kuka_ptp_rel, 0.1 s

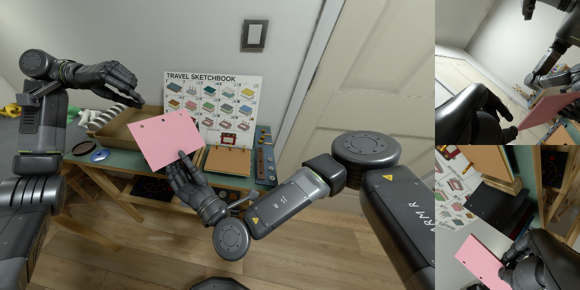R joints 99 12 -114 129 -24 -79 -69, 426 124 978, 57 51 65, 45 47 -76, 0, tips 16 41 124, 21 54 126, 4 53 124, -12 50 122, -27 50 109. L joints 76 40 -14 73 130 -100 -62, 505 237 1088, 9 -72 -69, 27 68 -68, 1, tips 15 -35 124, 16 -59 126, 6 -44 74, -10 -40 65, -22 -40 59. Torso joints 174. Base. Head 4 33. Camera 172 8 1260, 73 6 -68, 7 -100 -1

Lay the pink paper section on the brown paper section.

R: PTP_REL {A1 0.08, A2 -1.58, A3 2.06, A4 0.72, A5 4.98, A6 -4.35, A7 -2.06}
L: PTP_REL {A1 0.99, A2 0.30, A3 -1.32, A4 0.44, A5 -2.73, A6 -0.40, A7 -0.79}
L: GRIP(0.7)
